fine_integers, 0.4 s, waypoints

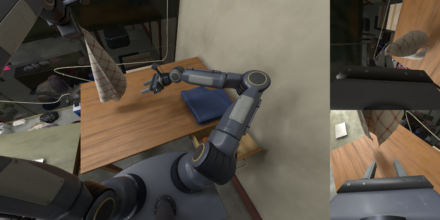R 543 -52 976, 37 73 -57, 89 -45 0, 51. L 617 138 1273, 71 -6 -70, -70 -14 -70, 2. Base. Head -17 57. Camera 40 -21 1504, 51 -16 -84, -30 -96 0
54299,-5169,97638,-20599,-12684,-10774,5109,61750,13812,127333,-18932,16809,-8479,194,0,0,0,-3004,10005

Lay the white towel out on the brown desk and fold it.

54297,-5168,97640,-20599,-12683,-10772,5109,61754,13797,127343,-18929,16801,-8495,0,-7,-2,0,-3002,10005
